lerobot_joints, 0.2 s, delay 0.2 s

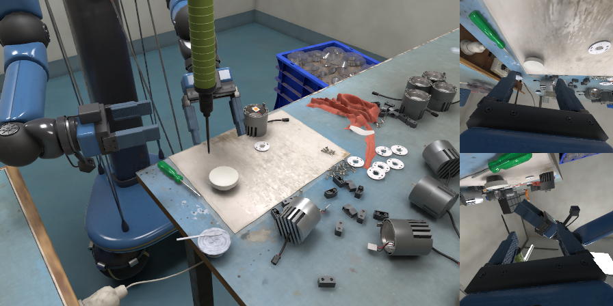R joints 20 15 67 90 -92 -98, 564 -155 126, 31 95 0, -95 31 0, 78. L joints -27 18 85 -7 -62 10, 635 -47 86, 64 -21 -74, 31 95 0, 80. Torso joints 745. Camera 1094 -367 490, -62 47 -63, 61 79 -1
{"right_j1.pos": 20.0, "right_j2.pos": 15.5, "right_j3.pos": 66.8, "right_j4.pos": 89.7, "right_j5.pos": -92.1, "right_j6.pos": -97.6, "right_grip.pos": 83, "left_j1.pos": -27.5, "left_j2.pos": 18.2, "left_j3.pos": 85.4, "left_j4.pos": -6.9, "left_j5.pos": -62.0, "left_j6.pos": 10.2, "left_grip.pos": 85, "t1.pos": 744.9}

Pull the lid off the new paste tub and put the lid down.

{"right_j1.pos": 20.0, "right_j2.pos": 15.5, "right_j3.pos": 66.7, "right_j4.pos": 89.7, "right_j5.pos": -92.1, "right_j6.pos": -97.7, "right_grip.pos": 83, "left_j1.pos": -28.0, "left_j2.pos": 22.7, "left_j3.pos": 73.2, "left_j4.pos": -8.3, "left_j5.pos": -54.5, "left_j6.pos": 12.5, "left_grip.pos": 85, "t1.pos": 744.8}
